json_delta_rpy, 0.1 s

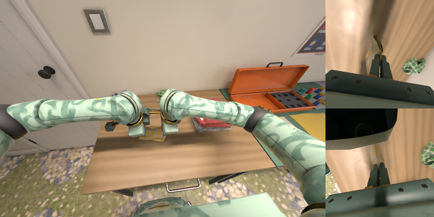R 416 -52 926, 25 12 -96, 97 1 25, 4. L 423 41 930, 27 -12 -96, 96 0 27, 4. Base. Head -8 48. Camera 154 -9 1349, 66 -9 -74, -14 -99 0

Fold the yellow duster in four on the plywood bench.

{"right": {"grip": 0.00}, "left": {"grip": 0.00}, "base": {"forward": -2.7, "left": -8.3, "turn_left": 0.0}}
